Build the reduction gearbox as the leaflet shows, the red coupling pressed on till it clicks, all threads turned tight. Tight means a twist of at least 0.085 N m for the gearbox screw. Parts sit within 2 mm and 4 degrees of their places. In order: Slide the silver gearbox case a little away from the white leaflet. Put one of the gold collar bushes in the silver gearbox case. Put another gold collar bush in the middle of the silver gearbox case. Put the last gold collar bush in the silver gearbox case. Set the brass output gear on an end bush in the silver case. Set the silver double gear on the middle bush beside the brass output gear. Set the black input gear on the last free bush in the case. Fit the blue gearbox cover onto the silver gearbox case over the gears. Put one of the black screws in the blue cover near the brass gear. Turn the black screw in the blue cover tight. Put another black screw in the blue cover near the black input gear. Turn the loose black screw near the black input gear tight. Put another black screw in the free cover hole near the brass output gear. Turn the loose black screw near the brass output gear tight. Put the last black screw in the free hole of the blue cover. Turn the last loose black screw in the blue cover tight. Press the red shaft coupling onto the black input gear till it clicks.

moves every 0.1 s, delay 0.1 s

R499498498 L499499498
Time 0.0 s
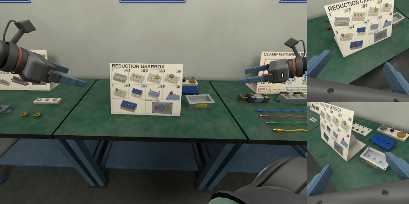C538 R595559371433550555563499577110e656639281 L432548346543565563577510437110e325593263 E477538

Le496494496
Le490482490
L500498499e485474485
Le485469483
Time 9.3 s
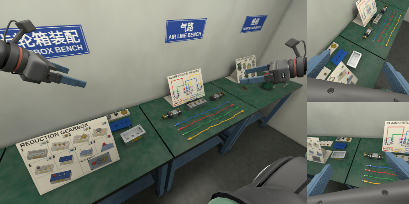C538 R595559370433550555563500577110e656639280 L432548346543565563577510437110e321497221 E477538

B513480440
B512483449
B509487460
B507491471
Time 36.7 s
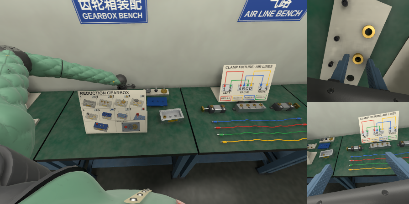C547 R664556280483550585598499520110e654636171 L441687422500600500516500401036e360560357 E516547

L500505499
hold
hold
hold
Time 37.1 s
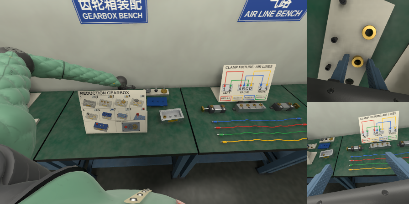C547 R664556280483550585598499520110e654636171 L441690422500600500516500401036e361561357 E516547

L499499499500500500464
hold
hold
hold
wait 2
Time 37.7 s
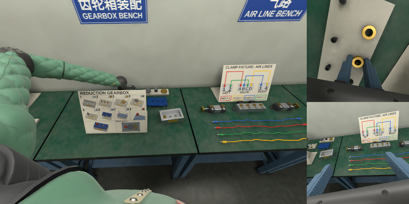C547 R664556280483550585598499520110e655636171 L441690422500600500516500401023e361561357 E516547

L499495500
L499488500
L502483496
L507483490
L516481487
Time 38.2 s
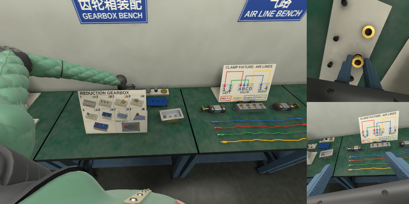C547 R664556280483550585598499520110e655636171 L442685422500600500516500401023e359559356 E516547

L529476487e511489509
L538470493
L541466503
L540464512
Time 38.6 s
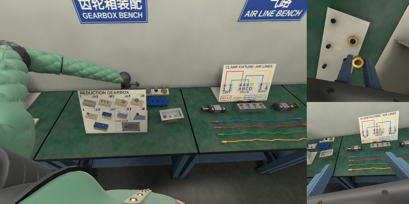C547 R664555280483550585598499520110e655636172 L453676418500600500516500401023e363555359 E516547

L539463518
L537465521e531488519
L539465522e535486520
L540466520
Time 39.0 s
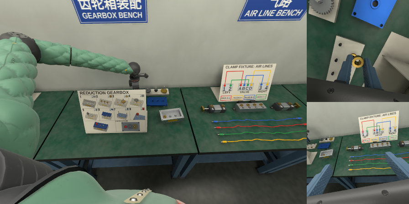C547 R664556280483550585598499520110e655636171 L469662425500600500516500401023e372550365 E516547

L542469516
L545473506
L546483491
L544493476e532498513
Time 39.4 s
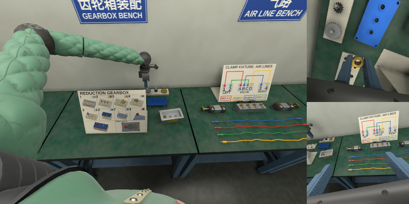C547 R664556280483550585598499520110e654636171 L487650431500600500516500401023e386545372 E516547

L539502464e526499510
L532508457e521504508
L529512453e521507508
L527513452e522507508
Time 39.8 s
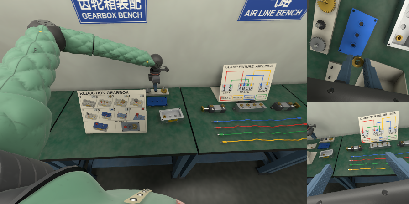C547 R663556279483550585598499520110e654636171 L505651416500600500516500401023e396545377 E516547

L526514453e523509508
Re503499501 L527513453e525510508
L529513454e528511508
Re505499501 L532514455e533512509
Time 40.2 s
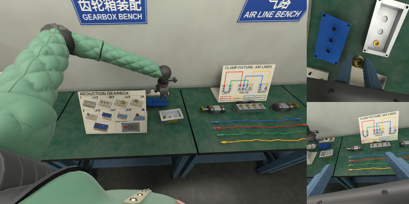C547 R663557280483550585598499520110e653637171 L515657399500600500516500401023e403547379 E516547

L535512459e538513510
L537514462e543513509
L535525465e544521508
Re504500501 L523528480500501499500e532523504
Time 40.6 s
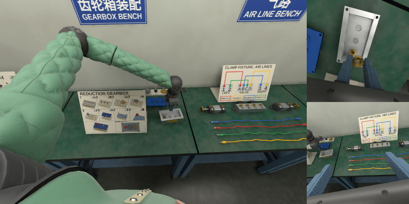C547 R663557280483550585598499520110e653637171 L530663382499600500516500401023e417552382 E516547

L503529502e512522501
L486522521e497513499
L479516527e490512498
L485503523e494504499
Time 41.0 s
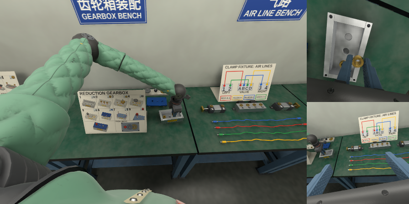C547 R663556280483550585598499520110e653636171 L533674381500600500515500401023e422558383 E516547

L492499511e500501500
Le503505500
hold
hold
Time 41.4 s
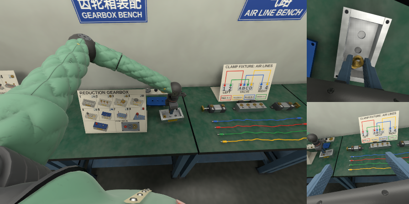C547 R663555280483550585598499520110e654636171 L530676387500600500515500401023e420558383 E516547

hold
hold
hold
L498498500
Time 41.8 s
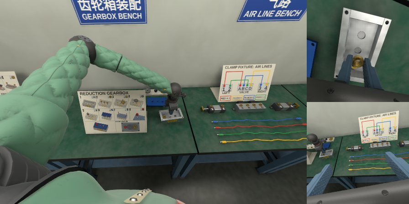C547 R663556280483550585598499520110e653636171 L530676387500600500515500401023e419560383 E516547

hold
hold
hold
L499505499
L499511499
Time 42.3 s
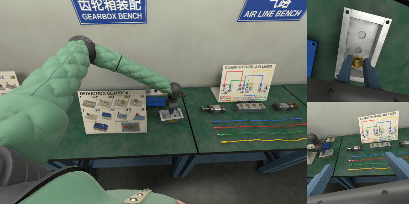C547 R663556280483550585598499520110e653636171 L530676387500600500515500401023e419559383 E516547

L500516499500499500500
L500516500
L499516499
L499513499
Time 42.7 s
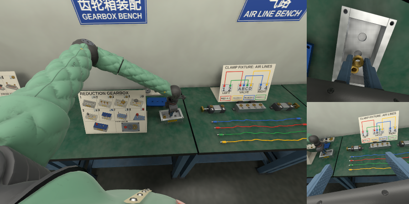C547 R663556280483550585598499520110e653636171 L530683387500600500516500401023e421564383 E516547

L499510499e510506501
L499507499e509505501
L499505500
L499505500
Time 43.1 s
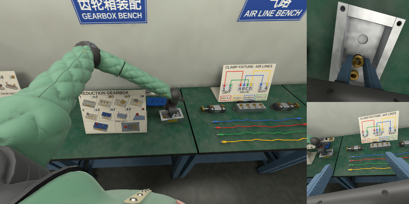C547 R663556280483550585598499520110e654636171 L530687387500600500516500401023e422566383 E516547

L498505499
hold
hold
L499499499500500500510
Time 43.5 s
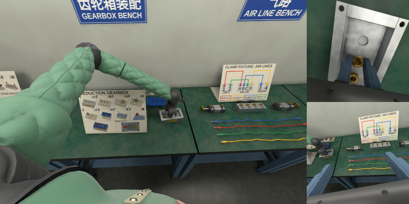C547 R663556280483550585598499520110e654636171 L530689387500600500516500401023e422567382 E516547

L499499499500500500507
hold
hold
L499497500
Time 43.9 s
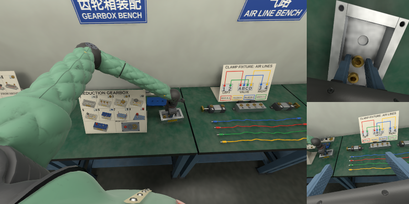C547 R663556280483550585598499520110e654636171 L530689387500600500516500401030e422567382 E516547

L499491500
L499484498
L499479494
L497477491
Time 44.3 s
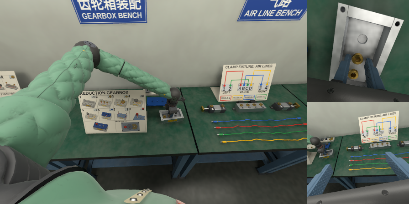C547 R663556280483550585598499520110e654636171 L530685387500600500516500401030e422565382 E516547

L488475494
L476474501
L465475513e469481495
L459479522
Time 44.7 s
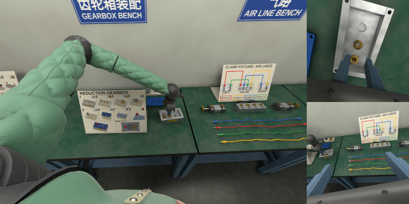C547 R663556280483550585598499520110e654636171 L524675386500600500516500401030e414559382 E516547

L460487534
L466497540
L468505544
L467509543e488506496
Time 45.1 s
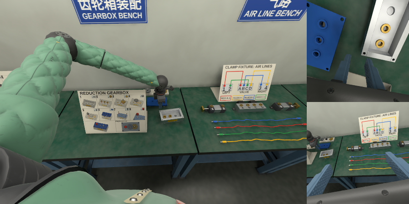C547 R663556280483550585598499520110e654636171 L507672403500600500516500401030e400555378 E516547

L462511539e486505495
L458510533e484507494
L452509525e477507491
L447507518e473503489
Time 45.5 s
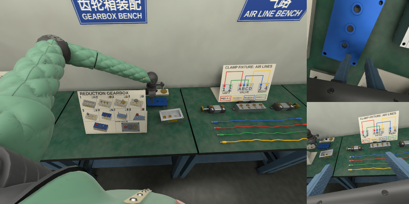C547 R663556279483550585598499520110e654636171 L490677417500600500516499401030e390557374 E516547

L445503511
L445500505
L445498501
L448497500
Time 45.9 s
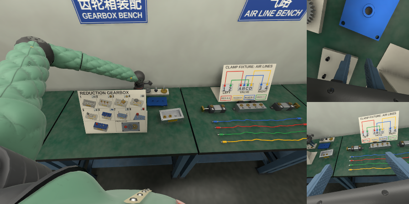C547 R664556279483550585598499520110e654636171 L468678420500600500516500401030e374556366 E516547

L459498505e480500488
L472499509e492499495
L486500508
hold
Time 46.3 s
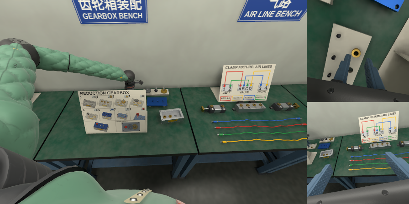C547 R664556280483550585598499520110e655636171 L456678423500600500516500401030e368555362 E516547

L499499500
hold
hold
hold
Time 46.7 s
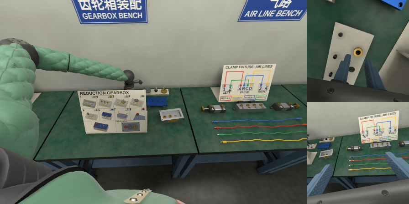C547 R664556280483550585598499520110e654636171 L456678423500600500516500401030e367555362 E516547

hold
L500499499
hold
hold
hold
